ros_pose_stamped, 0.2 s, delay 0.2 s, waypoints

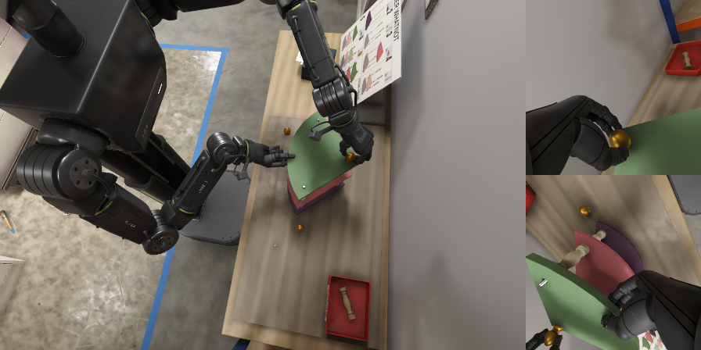R 461 -5 236, 97 25 3, 1 9 -100, 7, tips 13 31 103, 19 50 105, 5 51 105, -9 36 47, -18 35 43. L 618 7 265, -2 1 -100, -91 41 2, 20, tips 13 -22 104, 20 -55 105, 5 -54 105, -9 -35 47, -18 -35 43. Base. Camera 491 -308 941, -14 32 -94, 98 17 -8
right_pose: {position: {x: 0.4608, y: -0.0046, z: 0.2355}, orientation: {x: -0.532, y: 0.448, z: -0.418, w: 0.585}}
right_gripper: {position: 0.0072}
right_thumb: {thumb_x: 0.0134, thumb_y: 0.0311, thumb_z: 0.1032}
right_index: {index_x: 0.0195, index_y: 0.0503, index_z: 0.1048}
right_middle: {middle_x: 0.0048, middle_y: 0.0514, middle_z: 0.1047}
right_ring: {ring_x: -0.0086, ring_y: 0.0361, ring_z: 0.0470}
right_little: {little_x: -0.0181, little_y: 0.0351, little_z: 0.0428}
left_pose: {position: {x: 0.6178, y: 0.0069, z: 0.2651}, orientation: {x: 0.543, y: -0.840, z: -0.007, w: 0.005}}
left_gripper: {position: 0.0196}
left_thumb: {thumb_x: 0.0131, thumb_y: -0.0221, thumb_z: 0.1040}
left_index: {index_x: 0.0200, index_y: -0.0545, index_z: 0.1053}
left_middle: {middle_x: 0.0050, middle_y: -0.0540, middle_z: 0.1049}
left_ring: {ring_x: -0.0086, ring_y: -0.0350, ring_z: 0.0470}
left_little: {little_x: -0.0182, little_y: -0.0350, little_z: 0.0425}
base: {forward: 0.0000, left: 0.0000, turn_left: 0.000}

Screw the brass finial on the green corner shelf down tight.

right_pose: {position: {x: 0.4608, y: -0.0052, z: 0.2355}, orientation: {x: -0.530, y: 0.443, z: -0.423, w: 0.586}}
right_gripper: {position: 0.0000}
right_thumb: {thumb_x: 0.0158, thumb_y: 0.0471, thumb_z: 0.0969}
right_index: {index_x: 0.0187, index_y: 0.0422, index_z: 0.1016}
right_middle: {middle_x: 0.0044, middle_y: 0.0433, middle_z: 0.1008}
right_ring: {ring_x: -0.0089, ring_y: 0.0356, ring_z: 0.0466}
right_little: {little_x: -0.0175, little_y: 0.0341, little_z: 0.0435}
left_pose: {position: {x: 0.6193, y: 0.0072, z: 0.2659}, orientation: {x: 0.145, y: -0.989, z: 0.001, w: 0.000}}
left_gripper: {position: 0.0049}
left_thumb: {thumb_x: 0.0134, thumb_y: -0.0320, thumb_z: 0.1017}
left_index: {index_x: 0.0192, index_y: -0.0491, index_z: 0.1041}
left_middle: {middle_x: 0.0050, middle_y: -0.0499, middle_z: 0.1028}
left_ring: {ring_x: -0.0079, ring_y: -0.0344, ring_z: 0.0475}
left_little: {little_x: -0.0179, little_y: -0.0350, little_z: 0.0424}
base: {forward: -0.0005, left: -0.0005, turn_left: 0.000}
